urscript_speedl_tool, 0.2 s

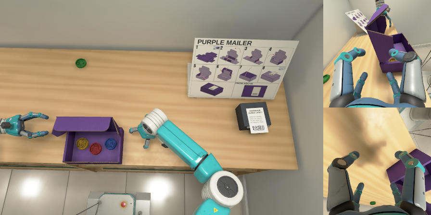R -62 921 221, -21 98 7, -98 -21 0, 102, tips 0 -58 123, 58 0 123, 0 58 124, -57 0 124. L -463 871 238, 95 30 12, 25 -47 -85, 72, tips 0 43 123, 43 0 123, 0 -43 123, -43 0 123. Base. Camera 1845, 1 94 34, 100 -1 0

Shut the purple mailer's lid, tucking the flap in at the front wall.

speedl(in_tool([0.000, 0.000, 0.000, 0.00, 0.00, 0.00]), a=5) # right
rq_move(48) # right
set_thumb([0.000, 0.000, 0.000]) # right
set_index([0.000, 0.000, 0.000]) # right
set_middle([0.000, 0.000, 0.000]) # right
set_ring([0.000, 0.000, 0.000]) # right
speedl(in_tool([-0.013, -0.055, 0.049, -0.53, 0.24, -0.15]), a=5) # left
rq_move(111) # left
set_thumb([0.000, 0.000, 0.000]) # left
set_index([0.000, 0.000, 0.000]) # left
set_middle([0.000, 0.000, 0.000]) # left
set_ring([0.000, 0.000, 0.000]) # left
set_base([0.000, 0.000, 0.00])
